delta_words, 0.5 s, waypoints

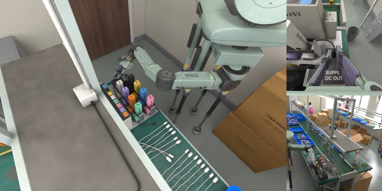R -186 817 745, -58 70 -42, -59 0 81, 10. Base. Camera 928, 0 82 57, 100 0 0

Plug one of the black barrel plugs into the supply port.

R right 3 down 4 away 1 tipnear 1 tipleft 5 close 10 B500500500
